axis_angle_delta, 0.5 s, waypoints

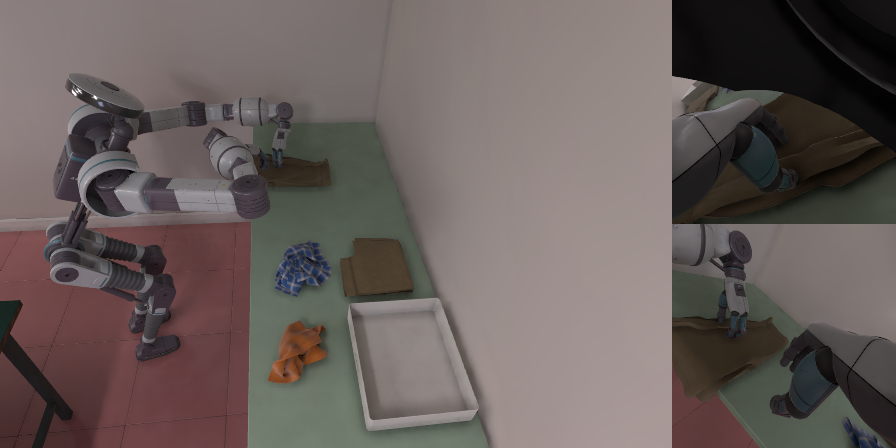R 631 -37 175, 17 0 -98, 98 -1 17, 55, tips 21 20 153, 30 96 154, 5 96 155. L 834 170 27, 0 0 -100, 51 86 0, 50, tips 21 -22 153, 30 -94 155, 6 -93 155. Base. Camera 137 -1584 1371, 38 62 -69, 88 -47 6

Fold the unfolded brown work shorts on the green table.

right position: 0.0 0.0 0.0; gripper: 5.6; thumb: 0.0 0.0 0.0; index: 0.0 0.0 0.0; middle: 0.0 0.0 0.0
left position: 0.1 0.1 0.0; gripper: 2.4; thumb: 0.1 -1.8 -0.3; index: 0.0 1.2 -0.2; middle: 0.0 0.8 -0.2
base: 0.0 0.0 0.0
